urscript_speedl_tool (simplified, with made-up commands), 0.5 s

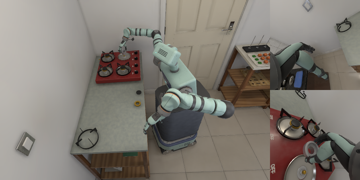R -213 931 1428, 0 100 -1, -79 -1 -61, 50, tips 13 7 105, 21 69 105, 5 69 105. L 25 733 410, 0 100 0, 87 0 50, 81, tips 13 10 103, 18 -89 104, 3 -90 105. Base. Camera 1118, -7 73 68, 100 9 0

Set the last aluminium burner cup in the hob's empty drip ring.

right: speedl(in_tool([-0.115, -0.066, 0.085, 0.00, 0.01, 0.21]), a=5)
right: rq_move(145)
right: set_thumb([0.000, 0.000, 0.000])
right: set_index([0.000, 0.000, 0.000])
right: set_middle([0.000, 0.000, 0.000])
left: speedl(in_tool([0.002, 0.000, 0.000, 0.00, 0.00, 0.00]), a=5)
left: rq_move(0)
left: set_thumb([0.000, 0.000, 0.000])
left: set_index([0.000, 0.000, 0.000])
left: set_middle([0.000, 0.000, 0.000])
set_base([0.000, 0.000, 0.000])
